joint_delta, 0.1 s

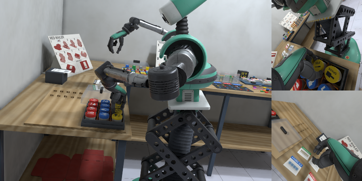R joints 83 101 -57 125 101 -65 2, 417 -341 1044, 1 0 -100, 91 41 1, 16, tips 15 31 124, 24 62 125, 6 62 125, -10 40 66, -22 39 59. L joints 63 79 -68 129 112 -72 -76, 300 184 861, 1 -1 -100, 47 88 0, 26, tips 15 -18 124, 15 -73 125, 7 -45 63, -10 -43 56, -22 -42 51. Torso joints 221. Camera 169 1317 1298, 5 -96 -28, -99 -9 13

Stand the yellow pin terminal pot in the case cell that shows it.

R492482509529462501567513t500491500i500509500m500509500r500500500l500500500 L500500500499500500499486t500497500i500503500m500501501r500501500l500500500
